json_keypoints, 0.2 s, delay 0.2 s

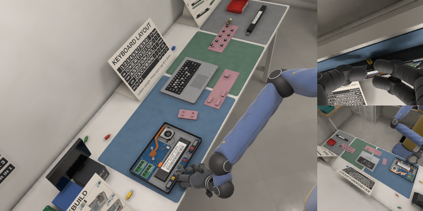R 607 276 28, 81 11 -58, 2 98 21, 9, tips 0 -16 158, 15 15 160, -15 15 160. Base. Camera 89 583 1239, 58 -28 -77, -58 -80 -14
{"arm": {"points": [509.8, 262.1, 97.3, 606.7, 261.4, 25.0, 607.2, 289.6, 31.2], "thumb": [0.0, -16.3, 158.5], "index": [15.2, 15.2, 160.1], "middle": [-15.2, 14.8, 160.1]}, "base": [0.0, 0.0, 0.000]}

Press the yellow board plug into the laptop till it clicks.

{"arm": {"points": [519.5, 265.4, 87.8, 616.3, 264.8, 15.4, 616.8, 293.2, 21.6], "thumb": [0.0, -16.4, 158.6], "index": [15.2, 15.4, 160.2], "middle": [-15.2, 15.0, 160.2]}, "base": [0.0, 0.1, 0.000]}
